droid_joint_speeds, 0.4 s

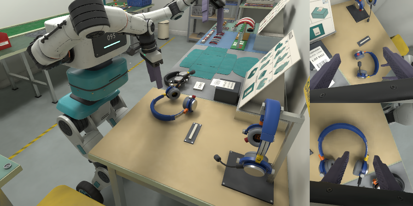R joints 120 6 -103 112 -72 62 44, 315 81 140, 8 18 -98, -85 53 3, 60. L joints 102 67 -63 86 -58 94 16, 479 292 369, 28 -63 -73, -38 -77 52, 105. Torso joints 287. Base. Camera 746 -636 592, -43 71 -56, 86 52 -1

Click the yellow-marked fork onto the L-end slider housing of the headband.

done
